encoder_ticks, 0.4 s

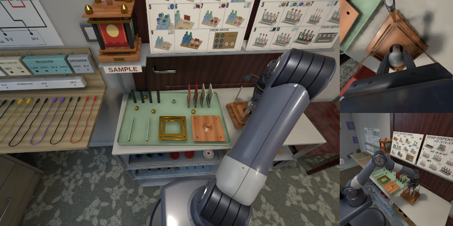R joints 36 49 65 2 66 -97, 514 -316 103, 2 2 -100, 87 -49 1, 38. Torso joints 492. Base. Camera 16 149 691, 62 -3 -78, -6 -100 0
2452,2606,2783,2068,2799,944,38,492,0,0,2048

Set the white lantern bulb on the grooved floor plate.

2446,2609,2780,2046,2798,1437,32,492,0,0,2048
